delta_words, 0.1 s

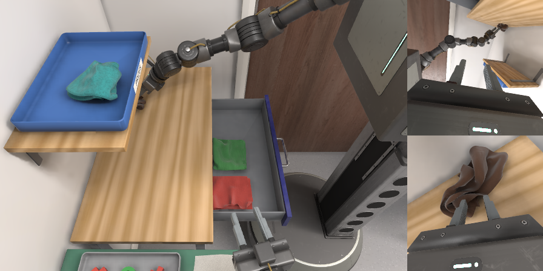R -276 752 823, -66 74 15, 29 7 96, 38. L 80 583 224, -24 9 97, -97 0 -24, 42. Base. Camera 1557, -2 79 61, 100 2 0

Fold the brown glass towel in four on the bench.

R right 3 down 3 away 1 tipnear 2 cw 2 tipright 6 close 2 L right 0 B500500500
